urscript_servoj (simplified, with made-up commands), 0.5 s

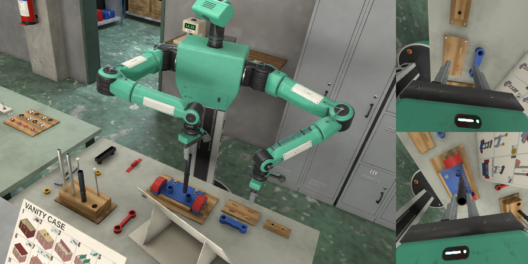R joints 92 15 -97 105 -90 83 25, 487 32 309, 0 0 -100, 91 -42 0, 21. L joints 84 64 -115 116 73 -65 -47, 466 341 151, 0 0 -100, 98 -22 0, 50. Torso joints 713. Base. Camera 1537 269 1141, -82 -16 -55, -26 96 10
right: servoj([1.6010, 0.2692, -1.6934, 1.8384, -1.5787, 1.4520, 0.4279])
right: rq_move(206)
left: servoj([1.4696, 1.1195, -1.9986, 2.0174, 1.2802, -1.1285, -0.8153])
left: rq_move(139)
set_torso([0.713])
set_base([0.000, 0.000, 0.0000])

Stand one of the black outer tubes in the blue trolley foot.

right: servoj([1.5833, 0.2203, -1.7047, 1.8276, -1.5978, 1.4440, 0.5127])
right: rq_move(254)
set_base([0.000, 0.000, 0.0002])
